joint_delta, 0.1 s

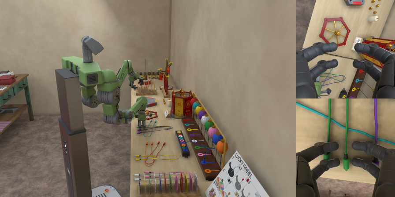R joints -37 13 43 43 146 113 -67, 496 127 0, 4 10 -99, -40 -91 -11, 21, tips 18 -19 130, 18 18 130, -18 19 131, -18 -19 131. L joints 17 4 74 62 126 139 -75, 597 358 298, 49 16 -86, 87 -11 48, 28, tips 18 22 131, 18 -22 131, -18 -22 131, -18 22 131. Torso joints 648. Base. Camera -511 -1654 1019, 48 80 -34, 86 -52 0

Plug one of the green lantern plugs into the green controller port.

R499502497498499499502493t500505500i500495500m500495500r500505500 L500501500500500500500501t500500500i500500500m500500500r500500500 B500500500
